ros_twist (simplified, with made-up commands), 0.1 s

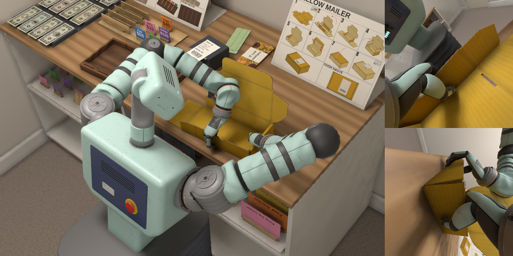R 496 -92 825, 56 16 -81, -6 99 15, 19, tips 12 28 103, 18 60 105, 4 60 105. L 404 49 815, 5 0 -100, 100 9 5, 0, tips 13 -35 102, 14 -45 104, 3 -46 102. Base. Camera -508 -831 2230, 47 50 -72, 67 -74 -8

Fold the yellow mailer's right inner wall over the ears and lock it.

right_twist: {linear: {x: -0.003, y: 0.004, z: -0.008}, angular: {x: -0.23, y: 0.00, z: -0.02}}
right_gripper: {position: 0.004}
right_thumb: {thumb_x: 0.004, thumb_y: 0.014, thumb_z: -0.006}
right_index: {index_x: -0.005, index_y: -0.014, index_z: -0.005}
right_middle: {middle_x: 0.000, middle_y: 0.000, middle_z: 0.000}
left_twist: {linear: {x: 0.000, y: 0.000, z: 0.000}, angular: {x: 0.00, y: 0.00, z: 0.00}}
left_gripper: {position: 0.000}
left_thumb: {thumb_x: 0.000, thumb_y: 0.000, thumb_z: 0.000}
left_index: {index_x: 0.000, index_y: 0.000, index_z: 0.000}
left_middle: {middle_x: 0.000, middle_y: 0.000, middle_z: 0.000}
cmd_vel: {linear: {x: 0.000, y: 0.000}, angular: {z: 0.00}}
